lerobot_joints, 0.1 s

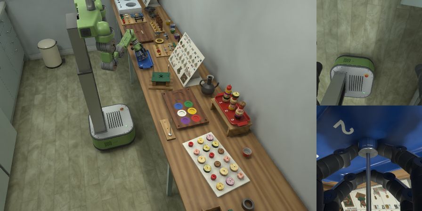R joints -59 -2 82 17 11 -128 53, 429 108 884, 41 -40 -82, 70 71 0, 19, tips 18 -19 146, 18 16 146, -18 6 142, -18 -5 142. L joints 89 27 60 19 130 134 -133, 95 750 933, 0 0 -100, 100 10 0, 126, tips 18 74 147, 18 -74 147, -18 -74 147, -18 74 147. Torso joints 673. Base. Camera 4 -1731 2141, 20 67 -71, 96 -29 0
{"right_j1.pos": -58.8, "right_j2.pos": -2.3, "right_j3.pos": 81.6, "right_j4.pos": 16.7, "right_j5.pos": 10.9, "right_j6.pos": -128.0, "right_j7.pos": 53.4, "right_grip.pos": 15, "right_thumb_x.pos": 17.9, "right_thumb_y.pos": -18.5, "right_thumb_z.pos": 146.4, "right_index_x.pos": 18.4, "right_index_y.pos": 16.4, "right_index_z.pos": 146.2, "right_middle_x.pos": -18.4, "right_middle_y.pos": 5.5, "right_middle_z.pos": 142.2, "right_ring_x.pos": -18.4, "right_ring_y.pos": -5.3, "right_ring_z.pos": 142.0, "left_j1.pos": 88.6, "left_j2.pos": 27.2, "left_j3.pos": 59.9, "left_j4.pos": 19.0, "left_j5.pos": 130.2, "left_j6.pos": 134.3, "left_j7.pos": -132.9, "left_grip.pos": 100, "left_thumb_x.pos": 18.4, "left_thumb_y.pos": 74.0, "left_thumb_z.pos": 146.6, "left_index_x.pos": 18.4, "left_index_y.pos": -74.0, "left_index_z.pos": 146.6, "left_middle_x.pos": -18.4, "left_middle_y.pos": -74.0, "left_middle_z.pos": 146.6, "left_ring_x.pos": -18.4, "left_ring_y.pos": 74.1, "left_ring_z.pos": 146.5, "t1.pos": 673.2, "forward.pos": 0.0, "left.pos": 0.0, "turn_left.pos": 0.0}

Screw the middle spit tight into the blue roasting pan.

{"right_j1.pos": -58.7, "right_j2.pos": -2.1, "right_j3.pos": 81.7, "right_j4.pos": 16.4, "right_j5.pos": 11.3, "right_j6.pos": -128.4, "right_j7.pos": 54.0, "right_grip.pos": 16, "right_thumb_x.pos": 18.0, "right_thumb_y.pos": -18.5, "right_thumb_z.pos": 146.1, "right_index_x.pos": 18.4, "right_index_y.pos": 18.0, "right_index_z.pos": 145.7, "right_middle_x.pos": -18.4, "right_middle_y.pos": 6.5, "right_middle_z.pos": 141.7, "right_ring_x.pos": -18.4, "right_ring_y.pos": -6.4, "right_ring_z.pos": 141.6, "left_j1.pos": 88.6, "left_j2.pos": 27.2, "left_j3.pos": 59.9, "left_j4.pos": 19.0, "left_j5.pos": 130.2, "left_j6.pos": 134.3, "left_j7.pos": -132.9, "left_grip.pos": 100, "left_thumb_x.pos": 18.4, "left_thumb_y.pos": 74.0, "left_thumb_z.pos": 146.6, "left_index_x.pos": 18.4, "left_index_y.pos": -74.1, "left_index_z.pos": 146.5, "left_middle_x.pos": -18.4, "left_middle_y.pos": -74.1, "left_middle_z.pos": 146.5, "left_ring_x.pos": -18.4, "left_ring_y.pos": 74.1, "left_ring_z.pos": 146.5, "t1.pos": 673.4, "forward.pos": 0.0, "left.pos": 0.0, "turn_left.pos": 0.0}
